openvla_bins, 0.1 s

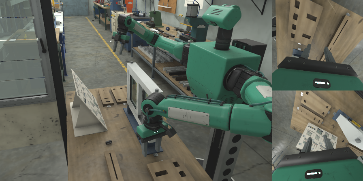R -126 -264 1416, -25 90 35, 82 39 -41, 42. L 59 236 821, -2 90 44, -88 19 -43, 48. Base. Camera 1577, 2 -90 -44

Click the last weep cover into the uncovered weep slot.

128 128 128 128 128 128 97 123 129 136 128 128 128 111 128 128 128
